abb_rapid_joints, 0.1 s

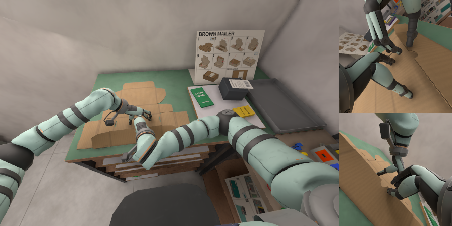R joints 68 19 -79 118 39 -124 132, 425 71 58, 43 9 -90, 88 18 44, 14, tips 14 27 103, 18 52 104, 4 55 105. L joints 55 46 -48 98 103 -72 -13, 485 81 12, 2 -3 -100, -13 99 -4, 81, tips 14 12 103, 18 -89 104, 3 -91 105. Torso joints 210. Base. Head -8 44. Camera 153 -12 504, 59 -10 -80, -14 -99 2
T_ROB_R: MoveAbsJ [68.3,19.5,-78.9,118.4,39.2,-124.0,131.8], vmax, fine, tool0;
T_ROB_R: g_MoveTo 13.6;
T_ROB_R: Set_thumb [14.3,27.1,103.3];
T_ROB_R: Set_index [17.5,52.0,104.4];
T_ROB_R: Set_middle [3.9,54.7,104.8];
T_ROB_L: MoveAbsJ [55.1,45.8,-47.8,98.0,103.3,-71.9,-13.4], vmax, fine, tool0;
T_ROB_L: g_MoveTo 80.6;
T_ROB_L: Set_thumb [13.9,11.6,102.8];
T_ROB_L: Set_index [17.8,-89.0,104.3];
T_ROB_L: Set_middle [3.2,-91.5,104.9];
Set_torso [209.8];
Set_base [0.0,0.0,0.0];
Set_head [-7.9,43.9];

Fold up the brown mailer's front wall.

T_ROB_R: MoveAbsJ [67.4,18.9,-77.9,119.5,40.0,-126.5,131.7], vmax, fine, tool0;
T_ROB_R: g_MoveTo 26.4;
T_ROB_R: Set_thumb [11.3,18.1,105.3];
T_ROB_R: Set_index [17.5,57.3,105.8];
T_ROB_R: Set_middle [3.8,57.8,105.5];
T_ROB_L: MoveAbsJ [54.3,45.3,-48.5,97.1,102.7,-71.8,-13.7], vmax, fine, tool0;
T_ROB_L: g_MoveTo 74.8;
T_ROB_L: Set_thumb [25.2,2.7,104.8];
T_ROB_L: Set_middle [5.1,-77.2,107.9];
Set_torso [208.5];
Set_head [-7.8,44.0];
